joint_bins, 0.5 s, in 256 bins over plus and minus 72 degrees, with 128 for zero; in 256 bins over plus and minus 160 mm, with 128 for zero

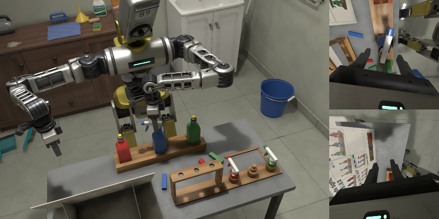R joints 84 82 -68 107 -86 105 -78, 370 -411 282, 0 1 -100, -97 -24 0, 34. L joints 93 14 -89 117 93 -93 -5, 298 -1 222, 1 4 -100, -95 32 0, 74. Torso joints 419. Base. Camera 1187 -176 1101, -72 18 -67, 29 95 -6

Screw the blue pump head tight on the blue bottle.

128 128 128 128 128 128 128 79 130 134 130 113 130 127 163 172 128 128 128 128
